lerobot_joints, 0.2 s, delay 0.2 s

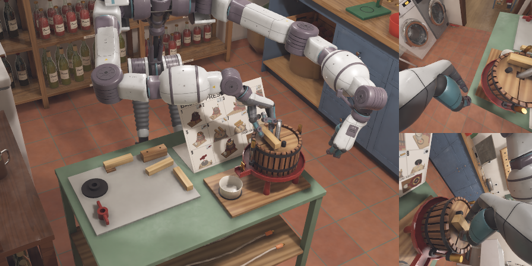R joints 98 11 -83 92 69 -48 -32, 692 299 254, 50 14 -86, -26 97 1, 11, tips 23 36 153, 24 78 155, 9 56 78. L joints 103 44 -77 40 99 -90 -27, 820 511 246, -53 -3 -85, -76 47 45, 3, tips 21 -41 153, 24 -76 155, 9 -54 93. Torso joints 497. Base. Camera 2112 -333 1449, -76 20 -62, 23 97 3
{"right_j1.pos": 98.5, "right_j2.pos": 10.9, "right_j3.pos": -83.4, "right_j4.pos": 92.2, "right_j5.pos": 68.9, "right_j6.pos": -48.3, "right_j7.pos": -32.1, "right_grip.pos": 9, "right_thumb_x.pos": 22.5, "right_thumb_y.pos": 35.9, "right_thumb_z.pos": 153.3, "right_index_x.pos": 23.7, "right_index_y.pos": 77.9, "right_index_z.pos": 155.0, "right_middle_x.pos": 8.6, "right_middle_y.pos": 56.3, "right_middle_z.pos": 78.2, "left_j1.pos": 103.2, "left_j2.pos": 43.9, "left_j3.pos": -77.4, "left_j4.pos": 39.6, "left_j5.pos": 98.9, "left_j6.pos": -89.9, "left_j7.pos": -27.1, "left_grip.pos": 3, "left_thumb_x.pos": 21.5, "left_thumb_y.pos": -41.0, "left_thumb_z.pos": 152.7, "left_index_x.pos": 23.6, "left_index_y.pos": -75.6, "left_index_z.pos": 155.5, "left_middle_x.pos": 8.6, "left_middle_y.pos": -54.0, "left_middle_z.pos": 93.0, "t1.pos": 496.6, "forward.pos": 0.0, "left.pos": 0.0, "turn_left.pos": 0.0}

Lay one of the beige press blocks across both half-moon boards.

{"right_j1.pos": 97.3, "right_j2.pos": 10.7, "right_j3.pos": -83.7, "right_j4.pos": 91.8, "right_j5.pos": 67.7, "right_j6.pos": -47.0, "right_j7.pos": -32.6, "right_grip.pos": 0, "right_thumb_x.pos": 25.2, "right_thumb_y.pos": 59.9, "right_thumb_z.pos": 146.1, "right_index_x.pos": 27.3, "right_index_y.pos": 54.4, "right_index_z.pos": 147.0, "right_middle_x.pos": 8.6, "right_middle_y.pos": 55.7, "right_middle_z.pos": 78.8, "left_j1.pos": 103.2, "left_j2.pos": 44.0, "left_j3.pos": -77.4, "left_j4.pos": 39.8, "left_j5.pos": 98.9, "left_j6.pos": -89.9, "left_j7.pos": -27.1, "left_grip.pos": 3, "left_thumb_x.pos": 21.4, "left_thumb_y.pos": -40.8, "left_thumb_z.pos": 152.7, "left_index_x.pos": 23.5, "left_index_y.pos": -75.7, "left_index_z.pos": 155.5, "left_middle_x.pos": 8.5, "left_middle_y.pos": -54.7, "left_middle_z.pos": 92.2, "t1.pos": 496.5, "forward.pos": 0.0, "left.pos": -0.1, "turn_left.pos": 0.0}
